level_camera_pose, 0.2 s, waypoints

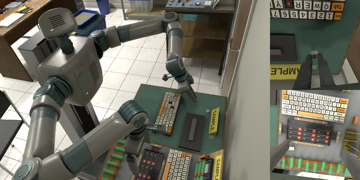R -72 756 397, 0 100 0, -34 0 -94, 128. L 214 900 794, 41 91 -7, 16 0 99, 15. Base. Camera 972, -9 70 71, 99 13 0
R482689349500600500466500406128 L553725449541591493516500599015 B500500500

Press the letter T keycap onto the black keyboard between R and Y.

L536725446540591490524500597011
